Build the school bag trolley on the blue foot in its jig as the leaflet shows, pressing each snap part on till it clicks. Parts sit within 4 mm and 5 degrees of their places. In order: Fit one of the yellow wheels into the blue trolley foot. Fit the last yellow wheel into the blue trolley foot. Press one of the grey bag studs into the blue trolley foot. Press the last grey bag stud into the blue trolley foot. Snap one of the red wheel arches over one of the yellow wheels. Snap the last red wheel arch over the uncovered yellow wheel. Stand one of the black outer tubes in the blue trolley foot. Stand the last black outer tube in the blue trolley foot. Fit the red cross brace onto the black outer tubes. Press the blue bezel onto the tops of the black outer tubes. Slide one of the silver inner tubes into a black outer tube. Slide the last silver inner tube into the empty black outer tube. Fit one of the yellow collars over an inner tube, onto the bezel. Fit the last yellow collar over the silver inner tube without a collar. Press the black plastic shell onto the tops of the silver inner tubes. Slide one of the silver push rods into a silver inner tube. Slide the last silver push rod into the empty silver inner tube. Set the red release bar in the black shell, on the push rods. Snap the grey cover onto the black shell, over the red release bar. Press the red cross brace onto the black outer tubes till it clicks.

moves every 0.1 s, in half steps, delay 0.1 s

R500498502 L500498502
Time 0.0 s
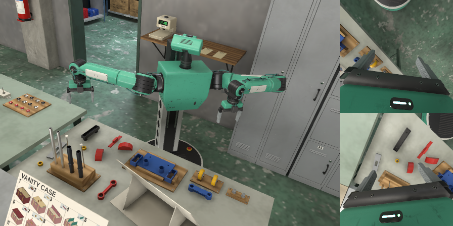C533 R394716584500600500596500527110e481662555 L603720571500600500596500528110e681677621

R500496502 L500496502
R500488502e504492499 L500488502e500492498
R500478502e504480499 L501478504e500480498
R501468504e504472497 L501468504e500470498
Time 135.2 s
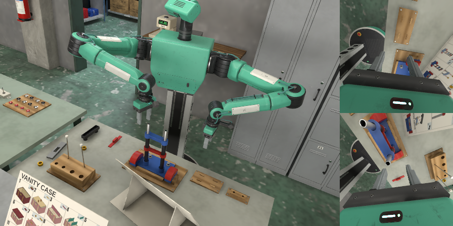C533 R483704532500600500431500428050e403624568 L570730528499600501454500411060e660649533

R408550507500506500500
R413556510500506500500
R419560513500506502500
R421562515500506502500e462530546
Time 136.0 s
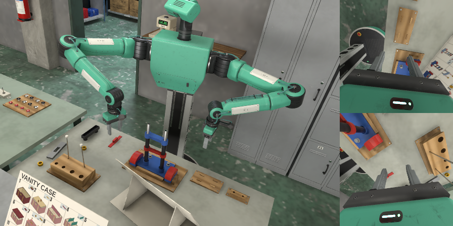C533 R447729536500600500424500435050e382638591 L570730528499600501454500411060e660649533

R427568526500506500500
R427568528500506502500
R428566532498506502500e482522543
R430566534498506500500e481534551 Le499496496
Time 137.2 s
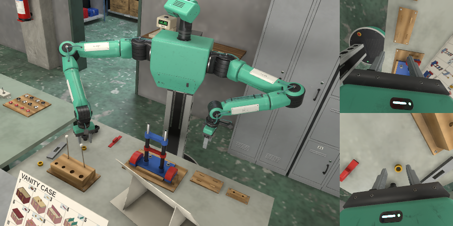C533 R401773560499600500416499446050e371658625 L570730528499600501454500411060e660648533

R479514523
hold
hold
hold
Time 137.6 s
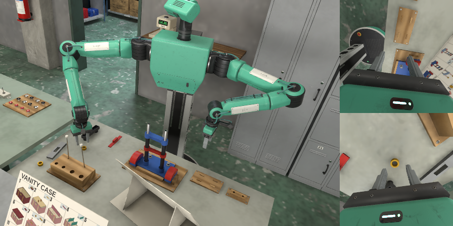C533 R397776564499600500416499446050e370659629 L570730528499600501454500411060e660648533

hold
R500498502
R502512502
R508536503
R508548503
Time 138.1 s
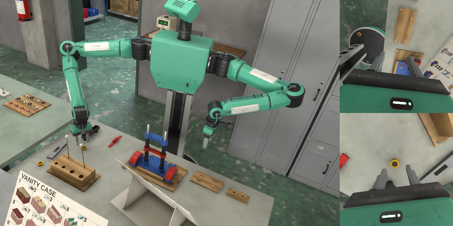C533 R397777564499600500416499446050e370659628 L570730528499600501454500411060e660648533

R504544501500502500500
R502528502
R502510502500500500500
hold
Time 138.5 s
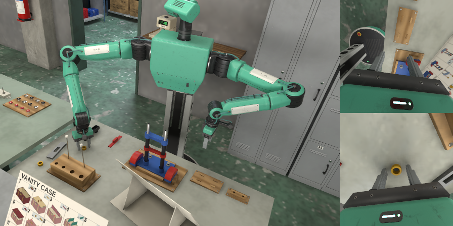C533 R398786564499600500415500447050e372664623 L570730528499600501454500411060e660648533

hold
R500498502500500500460
R500498502500500500460
R500498502500500500460
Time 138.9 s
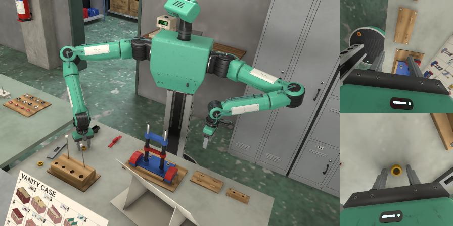C533 R398786564500600500415500447044e372664623 L570730528499600501454500411060e660648533

R500498502500500500473
hold
R502498500
hold
hold
